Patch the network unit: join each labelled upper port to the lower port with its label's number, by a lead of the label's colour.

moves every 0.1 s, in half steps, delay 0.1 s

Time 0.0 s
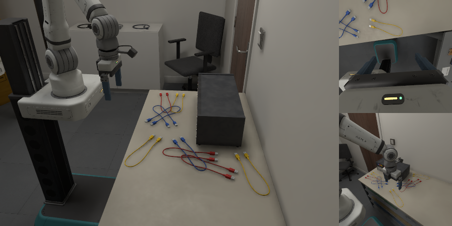C531 R446611472499600500485499401110e390501526

hold
B504500500
B513500500
B525500500
B533500500
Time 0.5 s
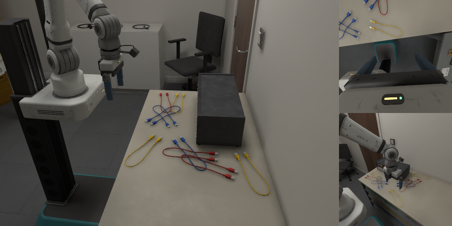C531 R449611471500600499485499401110e393501526

B536500500
B533500500
B526500500
B514500500
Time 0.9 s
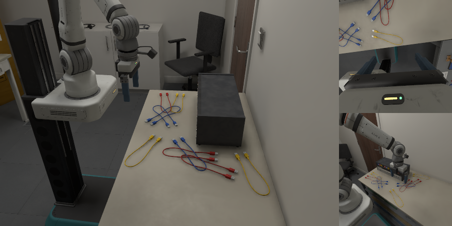C531 R464611469499600500485499401110e407501524

hold
hold
hold
hold
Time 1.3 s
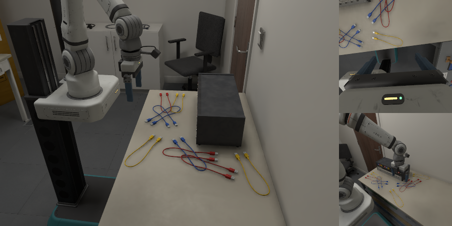C531 R465611468499600500485499401110e410501523

hold
hold
hold
hold
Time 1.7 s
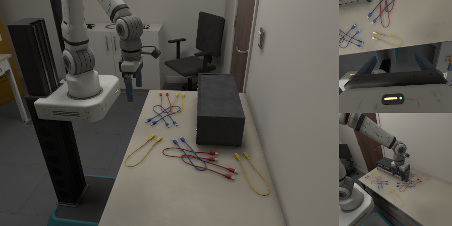C531 R466611468499600500485499401110e410501523

hold
R500506500e500508500
R500518500e500518500
R500528500e500528500
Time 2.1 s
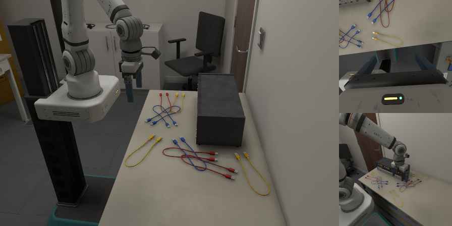C531 R466612468499600500485499401110e410502523

R500536500e500536500
R500546500e502542499
R500554500e505544496
R500550500e503542497
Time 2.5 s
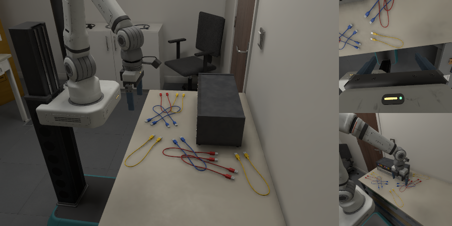C531 R466621468499600500485499401110e410509523

R500542500e500542500
R500538500e498542501
R500540500e498542501
R500542500e500542500
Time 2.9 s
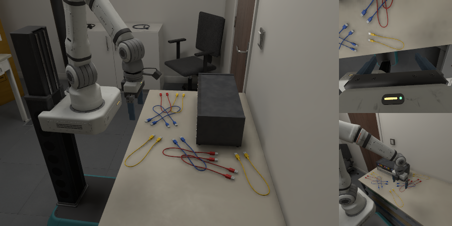C531 R466631468499600500485499401110e411518522

R500540500e500542500
R500540500e500542500
R500540500e498542501
R500540500e498542501
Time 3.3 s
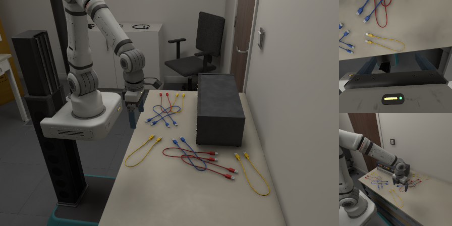C531 R466640468499600500485499401110e411527522

R500540500e500542500
R500542500e500542500
R500544500e500542500
R500542500e500542500
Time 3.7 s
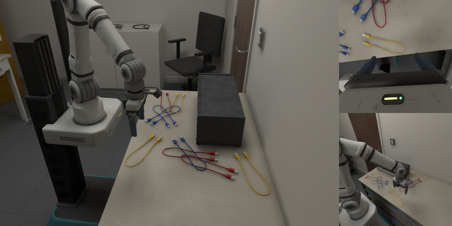C531 R466649468499600500485499401110e411536522

R500540500e498542501
R500542500e498542501
R500542500e498542501
R500538500e498542501
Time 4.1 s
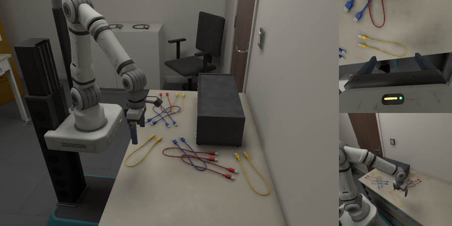C531 R466658468499600500485499401110e411545522

R500530500e493540505
R498520501e495530504
Re497514503
hold
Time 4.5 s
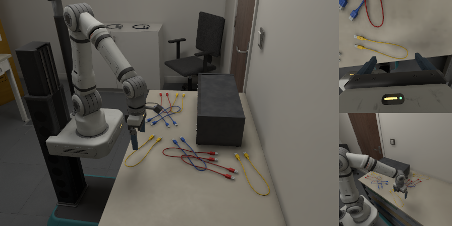C531 R465663469499600500485499401110e410554523

R500502500
hold
hold
R508480514499502498460
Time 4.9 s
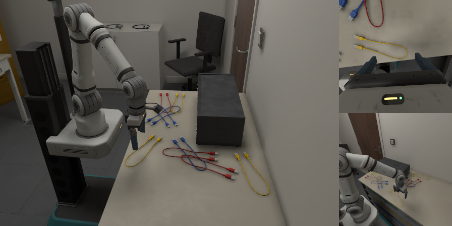C531 R465664468499600500485499401110e410554523

R520460531500504494460
R535456563498506486460
R550464587496508480460
R558468601497508477460
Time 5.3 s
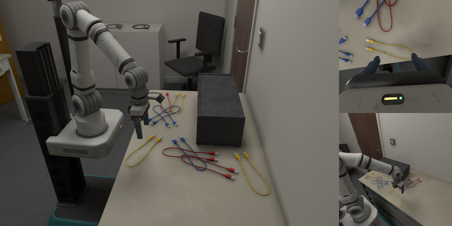C531 R471656478506600498481499402086e405553529

R560470605496508476460
R562470606495506474460
R561470609495504474466
R563470608495500474500
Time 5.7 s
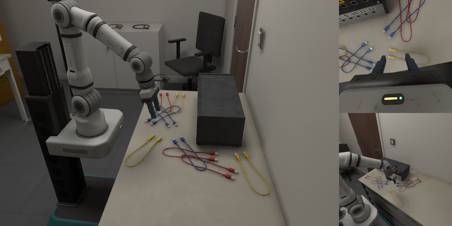C531 R484650500524597493476499403050e394553537

R563472608495498474500
R564472610495496474500
R564474610496494471500
R566474609496492471500
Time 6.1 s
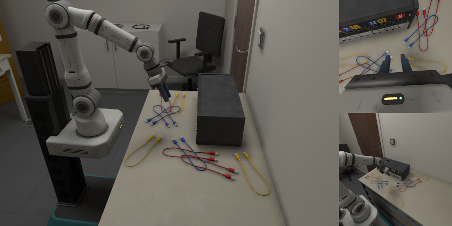C531 R498644523542590489477499403030e388553536

R563474608497490473500
R561476602496488476500
R554482592498488479500
R540496570500490485500
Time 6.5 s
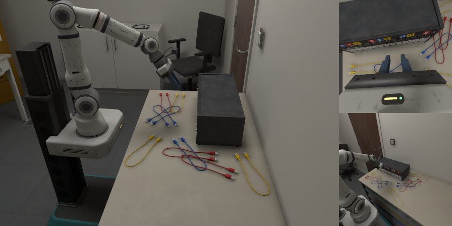C531 R511638545559580490484499401030e392553534

R525510544500492489500
R510510519
R503506507
hold
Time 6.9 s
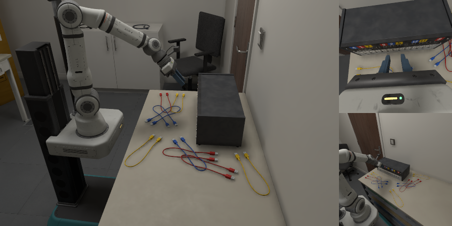C531 R515639553564577492488500401030e398553535

hold
hold
R500488504502500504500
R497482512501502508500
R491506525503502516500
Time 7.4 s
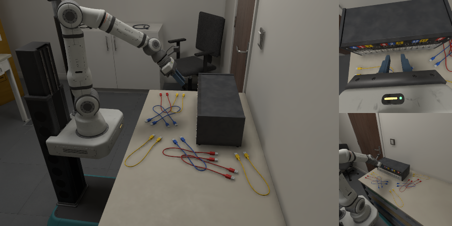C531 R515639554563577493488500401030e398553535

R489544540502502525500
R487574556505502537500
R482592566507502547500
R479600569508502551500
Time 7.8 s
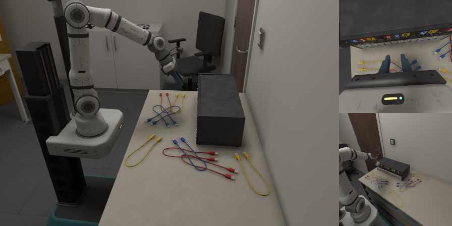C531 R513646562548587493486500401030e406553538

R479600568508500549500
R480594561506500545500
R482586551506500541500
R489568535505500526500
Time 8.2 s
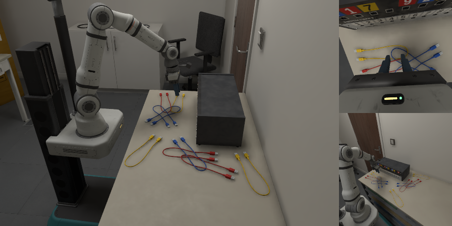C531 R509667576514599497485500401030e428558548

R494546518504500514500
R496522506
hold
hold
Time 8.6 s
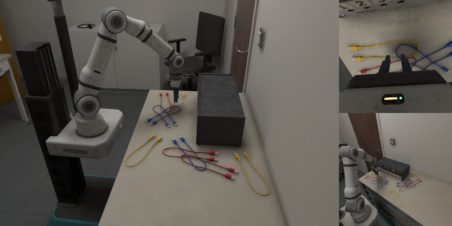C531 R507678581501600500485500401030e438563552

hold
hold
R500518496500494500489
R500536494500488500500
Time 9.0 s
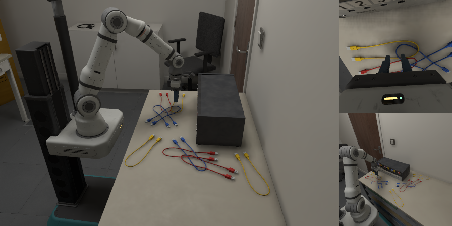C531 R507678581501600500486500401030e438563552

R500542496500490500500
R501534497500494500500
R499528498
R500522500
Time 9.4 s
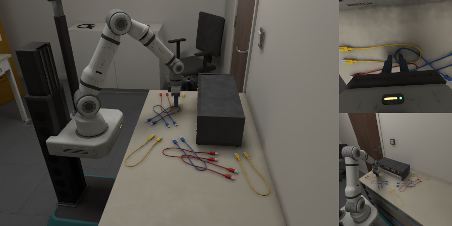C531 R507687580500600500492500400019e443565553

R500510500
hold
R500504500500500500481
hold
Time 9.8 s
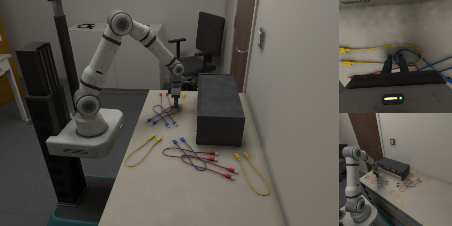C531 R507688580500600500492500400019e444566554

hold
hold
hold
hold
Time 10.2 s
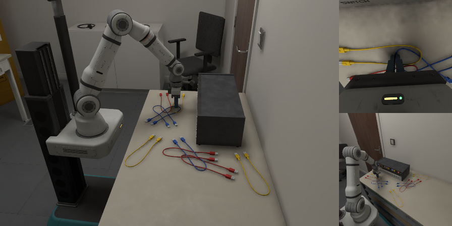C531 R507688579500600499492500400003e444566554

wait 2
R495474498
R489442489
R479412476
R472400469
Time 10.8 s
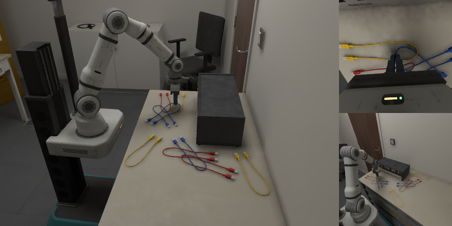C531 R505680578501600500492500400003e440563552

R463396459
R458398453
R457402451
R458402453
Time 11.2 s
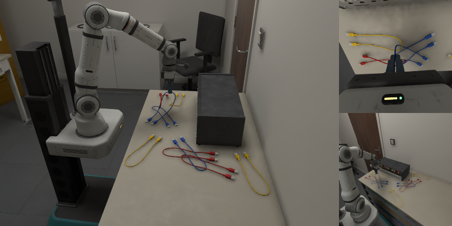C531 R497658569501600500492500400003e422556543

R462398455
R467394462
R474390470
R480386478
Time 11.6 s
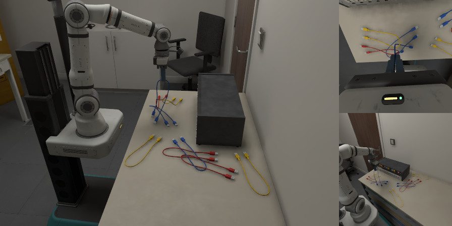C531 R490636560501600500492500400003e404553537

R492386491
R504390505
R527408532
R549430555
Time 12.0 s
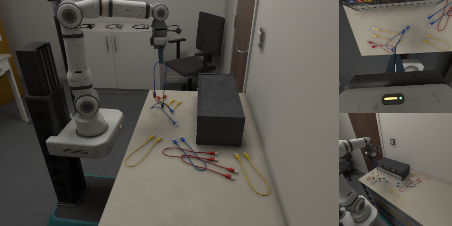C531 R489612559501600500492500400003e398553535

R567456576
R572474583
R564488575
R550494557
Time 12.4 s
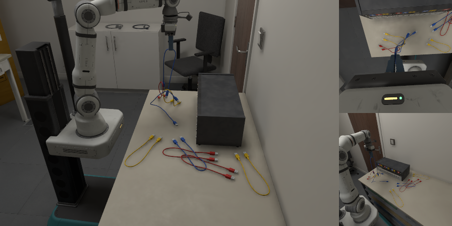C531 R502603575500600499491499400003e413554541

R528498531
hold
hold
hold
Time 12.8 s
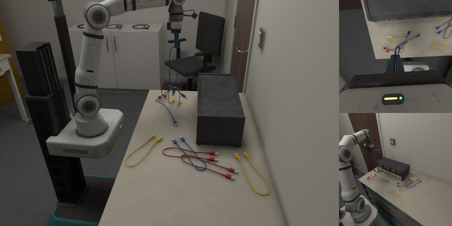C531 R507603580501600500491500400003e422556545

hold
hold
hold
hold
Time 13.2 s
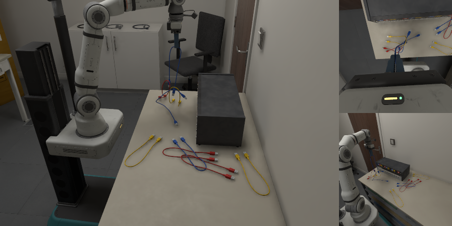C531 R507603580501600500491500400003e422556545

hold
hold
hold
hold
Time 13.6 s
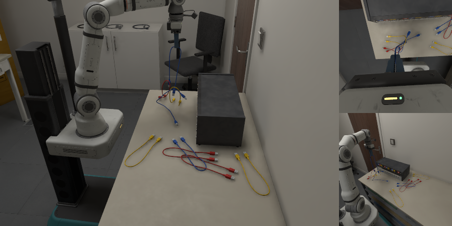C531 R507603580501600500491500400003e422556545

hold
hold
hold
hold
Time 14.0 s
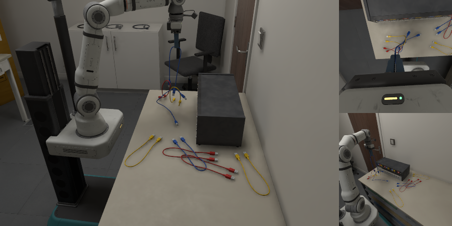C531 R507603580501600500491500400003e422556545

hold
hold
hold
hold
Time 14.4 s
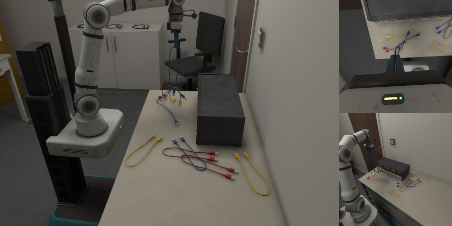C531 R507603580501600500491500400003e422556545

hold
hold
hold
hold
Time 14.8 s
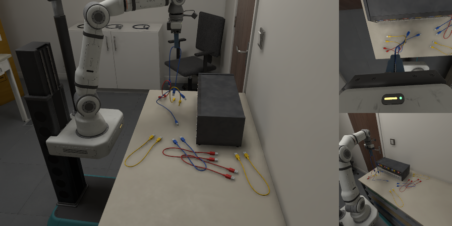C531 R507603580501600500491500400003e422556545

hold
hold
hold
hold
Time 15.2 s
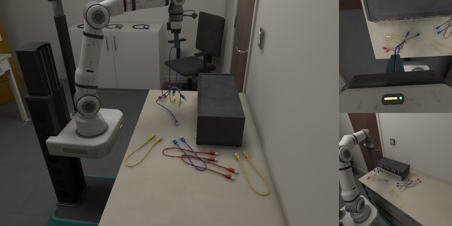C531 R507603580501600500491500400003e422556545

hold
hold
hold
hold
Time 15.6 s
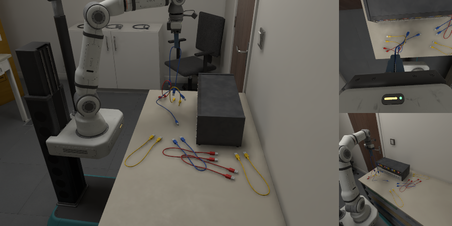C531 R507603580501600500491500400003e422556545

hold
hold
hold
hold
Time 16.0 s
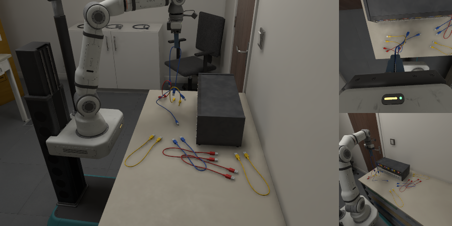C531 R507603580501600500491500400003e422556545

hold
R502498475
R506496448
R506492426
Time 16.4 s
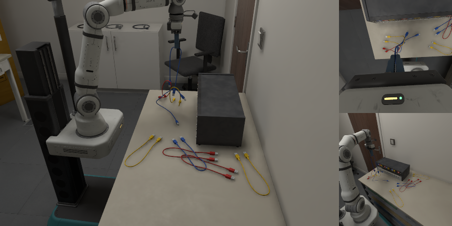C531 R508603577501600500492500400003e421556544

R504492418
R501494415
R498494414
R495492415
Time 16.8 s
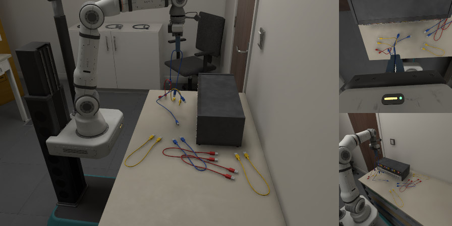C531 R508601559500600500492500400003e418555540

R495492415
R493492416
R492492419
R493494433
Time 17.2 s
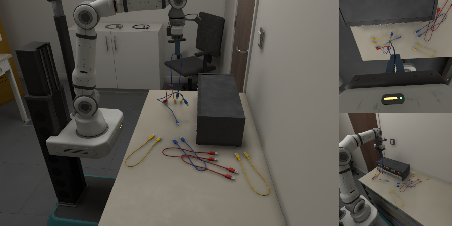C531 R507600541500600500492500400003e415554536

R494496450
R497496473
hold
hold
